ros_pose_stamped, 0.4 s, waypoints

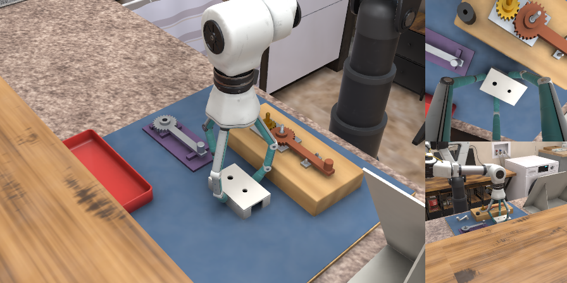R 525 97 31, 0 0 -100, 4 100 0, 61, tips 0 -33 199, 34 19 199, -33 20 199. Camera 927 555 636, -47 -60 -64, -78 63 -1
pose: {position: {x: 0.5248, y: 0.0967, z: 0.0313}, orientation: {x: 0.020, y: 1.000, z: 0.001, w: 0.002}}
gripper: {position: 0.0612}
thumb: {thumb_x: 0.0000, thumb_y: -0.0328, thumb_z: 0.1988}
index: {index_x: 0.0343, index_y: 0.0193, index_z: 0.1994}
middle: {middle_x: -0.0331, middle_y: 0.0203, middle_z: 0.1992}

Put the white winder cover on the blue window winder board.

pose: {position: {x: 0.5249, y: 0.0968, z: 0.0329}, orientation: {x: 0.016, y: 1.000, z: 0.000, w: 0.000}}
gripper: {position: 0.0662}
thumb: {thumb_x: 0.0000, thumb_y: -0.0358, thumb_z: 0.1988}
index: {index_x: 0.0364, index_y: 0.0209, index_z: 0.1998}
middle: {middle_x: -0.0346, middle_y: 0.0210, middle_z: 0.1993}
